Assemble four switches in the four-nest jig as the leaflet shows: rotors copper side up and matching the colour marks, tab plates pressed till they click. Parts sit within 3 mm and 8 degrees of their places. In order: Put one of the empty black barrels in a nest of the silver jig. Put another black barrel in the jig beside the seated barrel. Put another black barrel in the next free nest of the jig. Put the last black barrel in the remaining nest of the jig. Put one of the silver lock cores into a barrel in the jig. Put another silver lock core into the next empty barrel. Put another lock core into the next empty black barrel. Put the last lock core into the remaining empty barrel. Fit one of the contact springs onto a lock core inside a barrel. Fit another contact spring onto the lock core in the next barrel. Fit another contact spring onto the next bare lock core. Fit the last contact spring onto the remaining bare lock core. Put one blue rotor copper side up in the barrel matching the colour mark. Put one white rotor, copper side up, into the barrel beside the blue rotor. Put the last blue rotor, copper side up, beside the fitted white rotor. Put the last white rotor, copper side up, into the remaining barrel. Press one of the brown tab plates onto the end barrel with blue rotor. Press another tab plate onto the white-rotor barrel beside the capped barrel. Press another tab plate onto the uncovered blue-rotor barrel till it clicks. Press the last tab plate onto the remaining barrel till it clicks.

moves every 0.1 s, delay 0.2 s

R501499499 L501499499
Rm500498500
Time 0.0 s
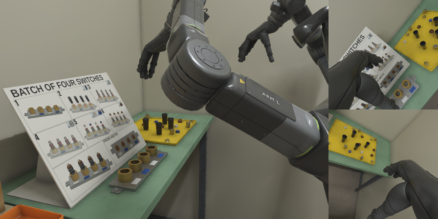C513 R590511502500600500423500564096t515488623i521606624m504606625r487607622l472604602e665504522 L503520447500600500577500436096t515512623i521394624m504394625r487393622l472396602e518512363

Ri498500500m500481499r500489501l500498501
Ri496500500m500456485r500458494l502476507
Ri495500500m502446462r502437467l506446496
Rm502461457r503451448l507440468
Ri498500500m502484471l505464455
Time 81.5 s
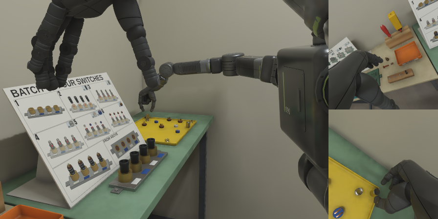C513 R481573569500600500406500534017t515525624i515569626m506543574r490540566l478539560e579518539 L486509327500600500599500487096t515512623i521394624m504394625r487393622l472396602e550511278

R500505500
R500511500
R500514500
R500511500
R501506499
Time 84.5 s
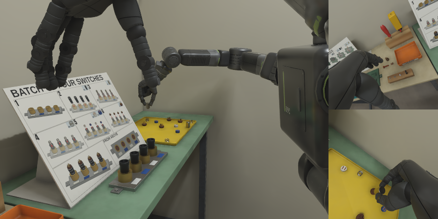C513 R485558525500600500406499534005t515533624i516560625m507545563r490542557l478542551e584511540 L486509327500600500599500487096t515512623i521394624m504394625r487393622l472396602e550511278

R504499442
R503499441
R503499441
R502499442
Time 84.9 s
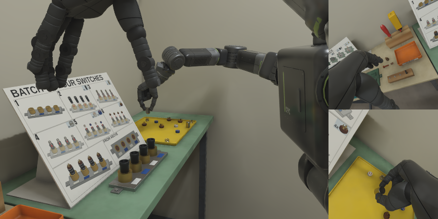C513 R486558502500600500406500534005t515533624i516560625m507545563r490542556l478542551e576509537 L486509326500600500599500487096t515512623i521394624m504394625r487393622l472396602e550511278

R501499441e464490481
R500499441e461488476
R500499442e461488473
R499499441e460489469
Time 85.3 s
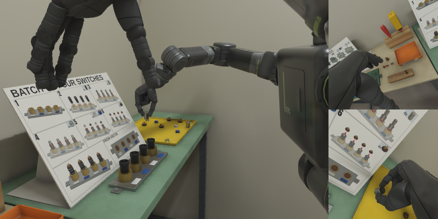C513 R486558478500600500406500534005t515533624i516560625m507545563r490542556l478542551e562505530 L486509326500600500599500487096t515512623i521394624m504394625r487393622l472396602e550511278

R498499441
R497499441
R497499443
R497500443e466495456
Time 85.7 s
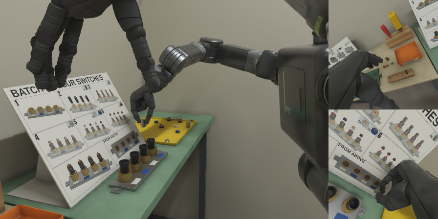C513 R485558455500600500406500534005t515533624i516560625m507545563r490542556l478542551e546502516 L486509326500600500599500487096t515512623i521394624m504394625r487393622l472396602e550511278

R496501444e469496454
R497503448e473498454
R497505455e478501458
R498506467
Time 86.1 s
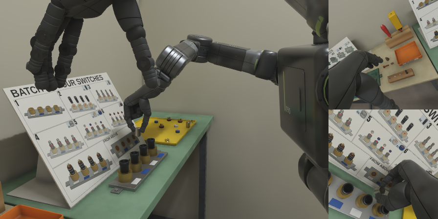C513 R483559432500600500406500534005t515533624i516560625m507545563r490542556l478542551e533501498 L486509326500600500599500487096t515512623i521394624m504394625r487393622l472396602e550511278

R499508478
R500507488
hold
hold
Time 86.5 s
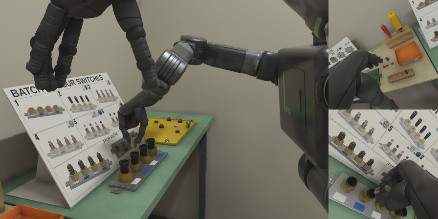C513 R482562422500600500406500534005t515533624i516560625m507545563r490542556l478542551e528502489 L486509326500600500599500487096t515512623i521394624m504394625r487393622l472396602e550511278

R501499501
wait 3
R501499502
hold
hold
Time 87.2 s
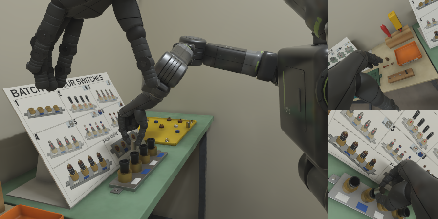C513 R482562422500600500406500534005t515533624i516560625m507545563r490542556l478542551e528502489 L486509326500600500599500487096t515512623i521394624m504394625r487393622l472396602e550511278

hold
R502499501
R502501501
R502504501t503514496r500501499
R501505501
R501505501
